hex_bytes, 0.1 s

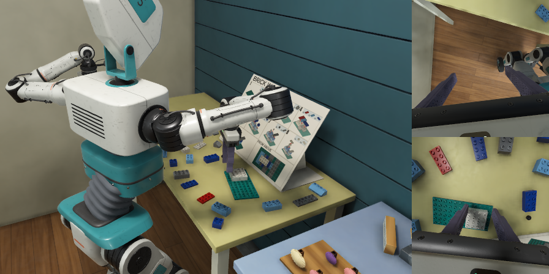R 98 724 1179, 0 100 0, -17 0 98, 62. L -496 596 1437, 0 100 0, 76 0 -65, 128. Base. Camera 1569, 1 45 89, 100 -1 0

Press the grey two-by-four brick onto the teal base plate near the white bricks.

92484C7E97FE7FF7EAC57800800800800800800000800800800
